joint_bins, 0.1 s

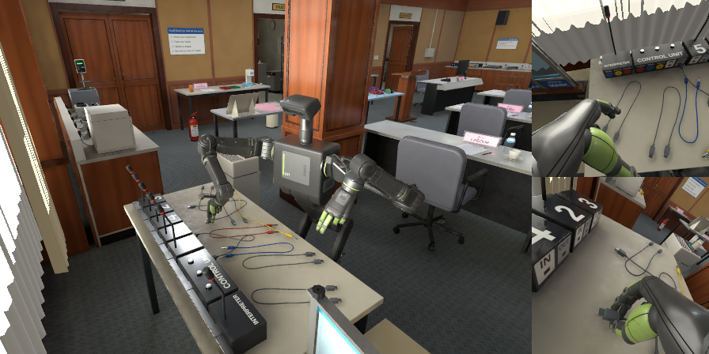R joints 103 38 -126 111 -95 99 9, 402 -283 834, 15 -7 -99, -42 -91 1, 10, tips 15 33 125, 24 58 126, 7 58 125, -10 40 63, -21 40 57. L joints 72 77 -37 106 -78 102 -137, 380 344 1078, -33 -36 -87, -93 -1 36, 96, tips 15 12 123, 23 -106 124, 6 -106 125, -10 -40 66, -21 -39 60. Torso joints 364. Base. Camera 1225 779 1642, -69 -60 -40, -65 76 0

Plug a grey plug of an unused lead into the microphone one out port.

126 119 132 109 138 133 125 0 127 130 127 127 127 128 128 126 128 128 128 127 128 128 127 128 128 128 128 128 128 128 255 128 128 128 128 128 128 128 128 128 128 128 128 128 128 128 128 128 128 128
